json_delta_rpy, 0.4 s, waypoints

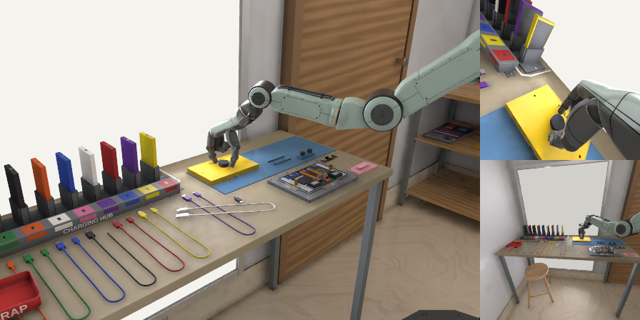R 799 -280 840, 0 0 -100, 88 -48 0, 25, tips 20 25 149, 20 87 150, 8 52 89, -13 48 79. Base. Camera 767 991 1388, -2 -92 -39, -100 1 1

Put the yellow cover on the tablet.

{"arm": {"position": {"x": -0.3, "y": 0.2, "z": 0.7}, "grip": 0.15, "thumb": {"thumb_x": 0.1, "thumb_y": 5.5, "thumb_z": 0.0}, "index": {"index_x": 0.1, "index_y": -6.3, "index_z": 0.1}, "middle": {"middle_x": -0.2, "middle_y": 0.6, "middle_z": -0.4}, "ring": {"ring_x": 0.2, "ring_y": 0.0, "ring_z": 0.3}}, "base": {"forward": 0.0, "left": 0.0, "turn_left": -0.1}}
